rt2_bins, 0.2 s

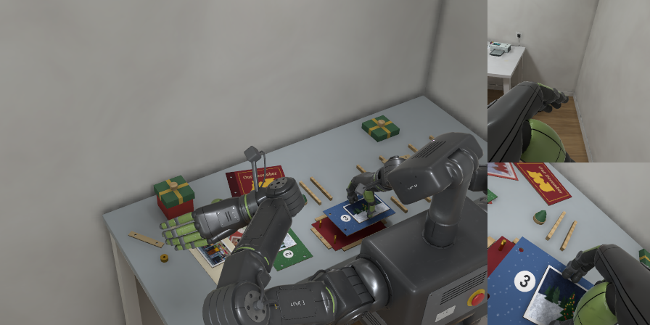R 449 -172 865, 0 -1 -100, 100 -1 0, 57, tips 14 8 125, 23 79 125, 6 81 125, -11 43 56, -22 42 52. L 322 419 1215, 73 27 -62, 22 -96 -17, 96, tips 15 12 123, 21 -106 124, 4 -106 125, -13 -107 122, -28 -104 102. Base. Camera -649 838 2250, 66 -38 -64, -50 -87 0

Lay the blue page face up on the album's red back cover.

0 129 141 124 128 130 126 142 128 128 128 128 128 128 128 128 128 128 128 128 128 128 128 128 128 128 128 128 128 0 128 128 128 128 128 128 128 128 128 128 128 128 128 128 128 128 128 128
